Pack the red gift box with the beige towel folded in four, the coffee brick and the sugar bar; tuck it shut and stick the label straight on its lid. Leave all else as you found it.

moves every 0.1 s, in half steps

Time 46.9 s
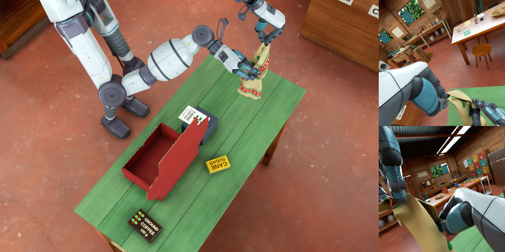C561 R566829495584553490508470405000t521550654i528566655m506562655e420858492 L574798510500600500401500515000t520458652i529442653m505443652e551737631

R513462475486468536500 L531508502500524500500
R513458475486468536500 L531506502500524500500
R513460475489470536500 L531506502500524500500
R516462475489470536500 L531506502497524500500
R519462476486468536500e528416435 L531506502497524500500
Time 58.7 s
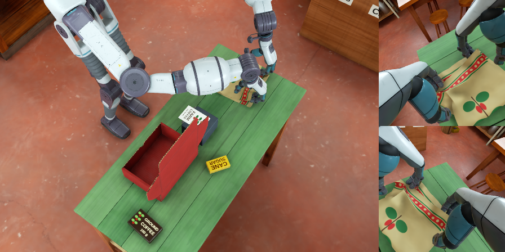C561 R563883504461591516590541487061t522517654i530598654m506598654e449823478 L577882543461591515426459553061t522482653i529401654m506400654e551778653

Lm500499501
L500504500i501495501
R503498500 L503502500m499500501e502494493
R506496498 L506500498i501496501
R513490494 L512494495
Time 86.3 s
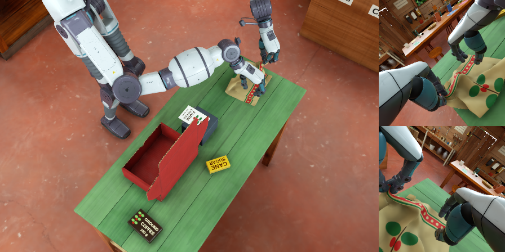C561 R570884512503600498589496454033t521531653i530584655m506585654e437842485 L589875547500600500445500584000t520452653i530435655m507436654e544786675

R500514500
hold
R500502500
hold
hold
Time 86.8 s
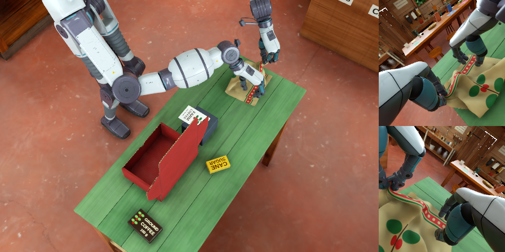C561 R570886512503600498589496454033t521531653i530584655m506585654e436842485 L589875547500600500445500584000t520452653i530435655m507436654e544786675

hold
R500502500
R500506500
R500506500
hold
hold
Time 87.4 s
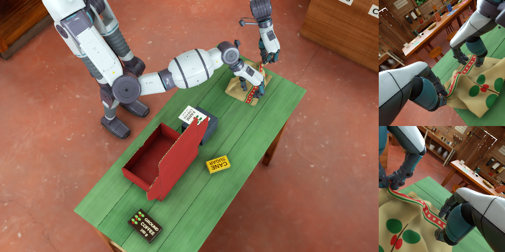C561 R570886512503600498589496454033t521531653i530584655m506585654e436843485 L589875547500600500445500584000t520452653i530435655m507436654e544786675

R500504500e502496496
R500508500
hold
hold
hold
hold
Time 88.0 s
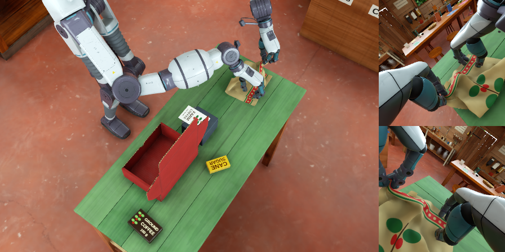C561 R570887512503600498589496454033t521531653i530584655m506585654e436842485 L589875547500600500445500584000t520452653i530435655m507436654e544786675

R500504500
R500508500
hold
hold
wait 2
Rt501503500i500496500m500497500 L501500499
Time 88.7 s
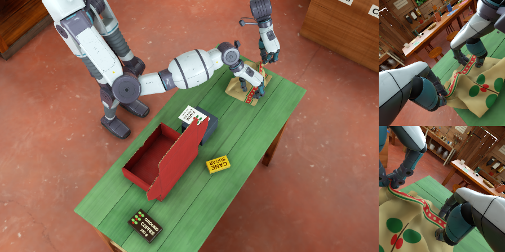C561 R570888512503600498589497454033t521531653i530584655m506585654e436842485 L588875547500600500445500584000t520452653i530435655m507436654e544786675

R500504500t500504500i500494500m500495500
hold
Rt500504500i500494500m500495500
Rt500504500i500494500m500495500
Ri500494500m500495500
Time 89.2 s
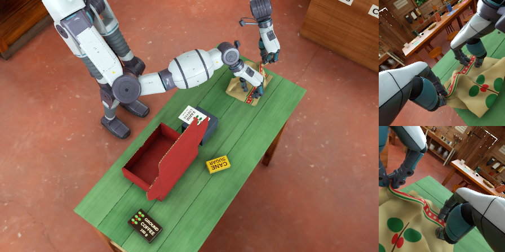C561 R570888512503600498589497454021t521536653i530576655m506578654e436842485 L589875547500600500445500584000t520452653i530435655m507436654e544786675

Rt500504500i500494500m500495500
Rt500504500i500494500m500495500
Rt500504500i500494500m500495500
Rt501505500i500493500m500495500
Rt501505500i500493499m500495500
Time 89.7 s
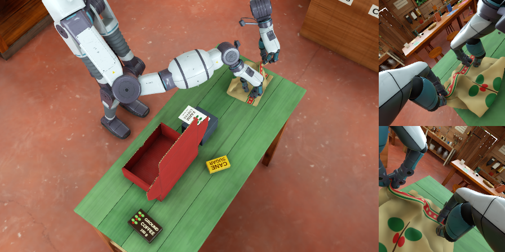C561 R570888512503600498589496454008t521540653i530567655m506570655e436842485 L589875547500600500445500584000t520452653i530435655m507436654e544786675

Rt500505500i500493499m500495500
Rt500505500m500495500
Rt500505500m500495500
Rt500505500m500495500
Rt500506500
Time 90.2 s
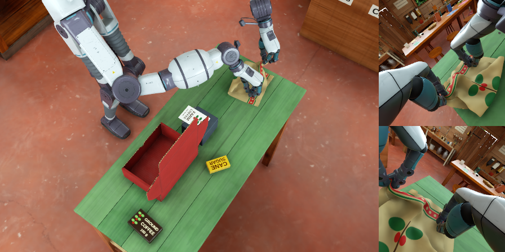C561 R570888512503600498589496454000t521546654i530561655m506563655e436842485 L589875547500600500445500584000t520452653i530435655m507436654e544786675

Rt500507500
Rt500507500
Rt501505498
Rt502516494i499489496m500495497
Rt503527489i499482492m501492495
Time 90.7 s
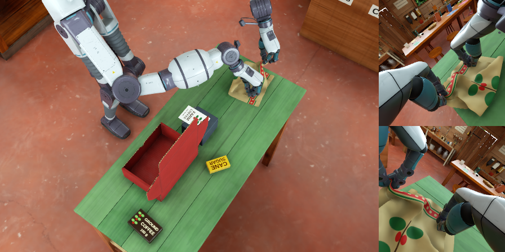C561 R570888512503600498589496454000t521550654i530563655m506560655e436842485 L588875547500600500445500584000t520452653i530435655m507436654e544786675

Rt505534485i498476489m501489494
hold
Ri494481491
Rt505530486i496479490m501492496
hold
Rt505529487m501493496
Rt504516493i498492497m500502499
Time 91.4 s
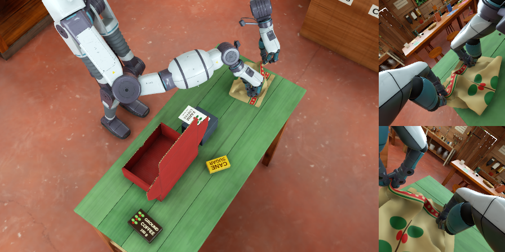C561 R570888512503600498589496454000t520554653i531561655m506558653e436842485 L589875547500600500445500584000t520452653i530435655m507436654e544786675

R501500499501500501500t502491500i500509500m499520504
Rt502479501i500522501m500521502
R500500500501500501500t502476501i499522500m500517501
Ri499517500m501515499
R500502500t500488500
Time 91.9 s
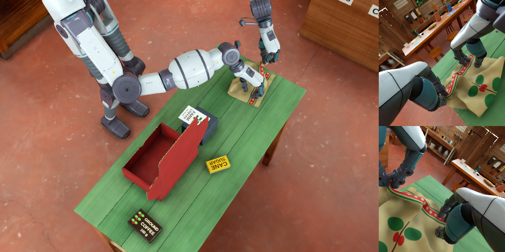C561 R570888512502600499589498454029t521533653i530584655m505581655e437842485 L589875547500600500445500584000t520452653i530435655m507436654e544786675

R500502500500500503500t500492500m500505499
Rm500501500
Rm500499500
R501500499501500501500
Rt500504500i500496499
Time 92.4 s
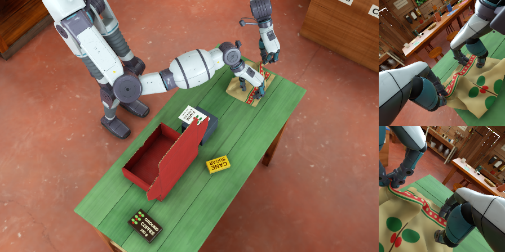C561 R570888512500600500589499454038t521527653i530585655m506586654e437842485 L589875547500600500445500584000t520452653i530435655m507436654e544786675

Rt501512498i500492498m500497499
R500502500501500501500t501519496i499488497m500495498
Rt501516497
Rt500507499i500496499
Rt500498501i500501501m500499501
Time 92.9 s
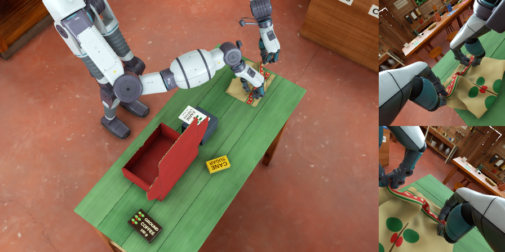C561 R570888512500600500589501454012t523545650i529574652m506581652e438841486 L589875547500600500445500584000t520452653i530435655m507436654e544786675

Rt499494502
Rt499494502i500503501
Ri500502501
Rt500497501
Rt500497501m500500501
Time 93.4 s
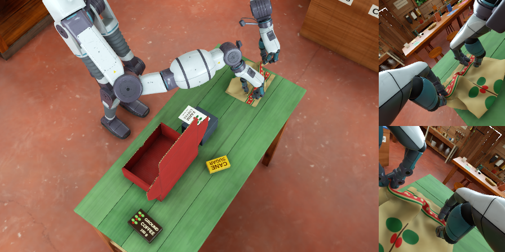C561 R570888512500600500589501454021t522538652i529577654m506581654e438841486 L589875547500600500445500584000t520452653i530435655m507436654e544786675

R500502500
R500504500499500499500
R499506501497500497500
R499510501497500497500
hold
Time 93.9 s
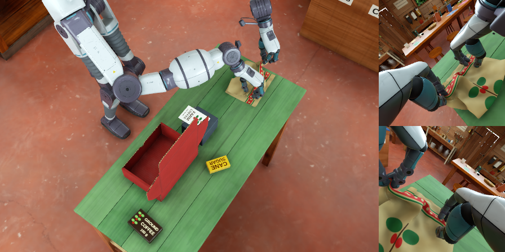C561 R570888512501600499589498454022t521537652i529577654m506581654e437842486 L588875547500600500445500584000t520452653i530435655m507436654e544786675

Rt500498501
L501502499
hold
Ri500500501
Rt501506499i500495499m500497499
R499508499t502516496i500488497m500493498
Rt503527490i500482493m500490496
